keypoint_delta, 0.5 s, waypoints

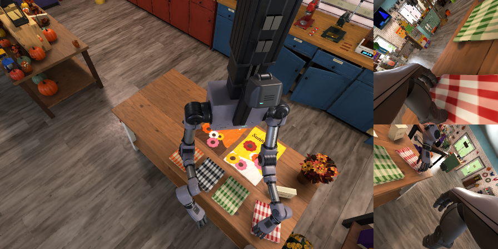R 59 1291 215, -13 97 -23, 86 0 -50, 68, tips 15 5 124, 24 88 125, 5 88 125, -14 88 122, -37 88 109. L 485 1476 181, 5 98 -17, 92 2 40, 64, tips 15 -8 124, 24 -88 125, 5 -85 125, -14 -86 122, -36 -86 109. Base. Camera 1494, 0 83 56, 100 0 0

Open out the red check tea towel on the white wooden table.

R500500500504500498496500502t500500500i500500500m500501500r500500500l500500500 L506500503480502491509499505t500492500i499509500m500508500r500508500l501507500 B500500500
